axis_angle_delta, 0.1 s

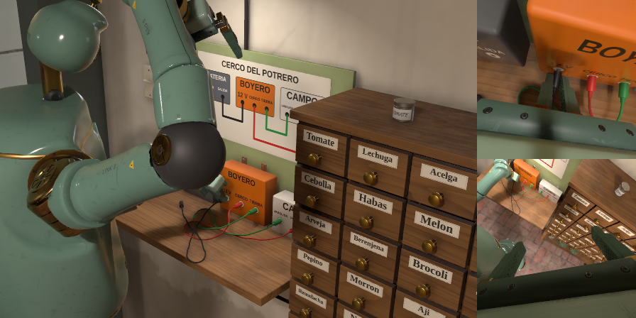R 292 -174 616, 54 42 -73, 84 -36 41, 110. L 494 427 55, 52 30 -80, 48 -88 -2, 12. Base. Camera 34 -1157 849, 29 88 -37, 95 -31 1

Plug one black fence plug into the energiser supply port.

right position: 0.2 0.1 0.0; rotation: -0.52 0.85 0.04 0.1
left position: 0.6 0.4 0.0; rotation: 0.37 -0.90 0.24 0.5; gripper: 0.0
base: 0.0 0.0 0.0
